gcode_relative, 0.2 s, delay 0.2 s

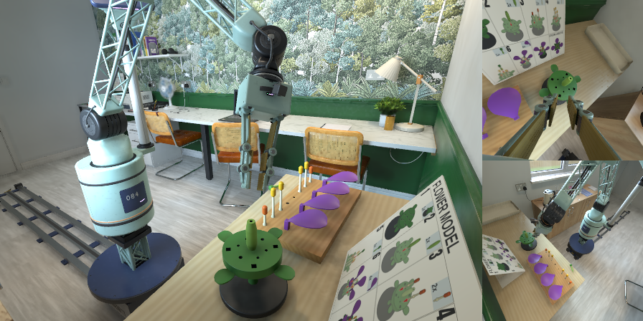R 857 -96 232, 15 -49 -86, -66 -69 29, 28. Camera 1133 -546 493, -53 76 -37, 83 56 -4

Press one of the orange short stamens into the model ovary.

G91 G1 X-5.8 Y10.6 Z-7.3 A5.4 B1.9 C7.5 S28.0
